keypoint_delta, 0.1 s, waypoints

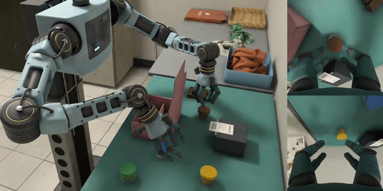R 105 612 621, 61 77 -20, 31 0 95, 49, tips 19 -33 131, 19 32 131, -19 32 131, -19 -32 131. L 272 672 977, 5 99 -13, 93 0 36, 30, tips 19 23 131, 19 -23 131, -19 -23 131, -19 23 131. Base. Camera 767, 0 55 83, 100 0 0

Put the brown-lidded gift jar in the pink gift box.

R501499500497501496500501505t500500500i500500500m500500500r500500500 L499504500514500505490500495t500511500i500488500m500488500r500512500 B500500500
